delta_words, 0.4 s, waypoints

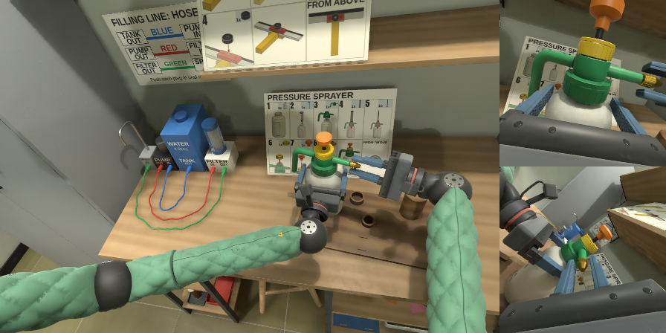R 164 602 505, -86 -1 52, 21 -91 34, 27. L 89 659 546, 33 -1 95, 95 0 -33, 104. Base. Camera 842, -14 73 67, 98 19 0

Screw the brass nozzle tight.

R right 0 tipaway 44 tipright 27 L down 3 tipnear 1 close 14 B500500500
